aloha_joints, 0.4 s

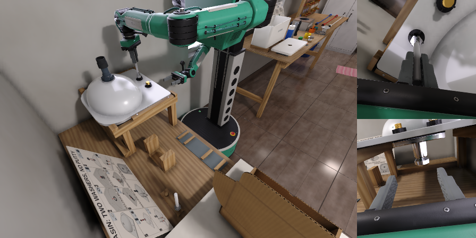R joints -46 1 -17 114 12 31 -23, 323 -132 149, 99 9 13, 9 -100 -1, 66. L joints 91 -5 -92 82 91 -88 -155, 505 -177 346, 0 0 -100, 89 46 0, 11. Torso joints 704. Base. Camera 879 667 751, -43 -56 -70, -76 65 -5
[1.585, -0.095, -1.610, 1.429, 1.591, -1.534, -2.708, 0.10, -0.808, 0.024, -0.298, 1.987, 0.217, 0.538, -0.395, 0.60, 0.704, 0.000, 0.000, 0.000]

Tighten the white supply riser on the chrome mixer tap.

[1.586, -0.095, -1.608, 1.430, 1.592, -1.537, -2.708, 0.33, -0.807, 0.024, -0.299, 1.985, 0.217, 0.540, -0.395, 0.60, 0.705, 0.000, 0.000, 0.000]
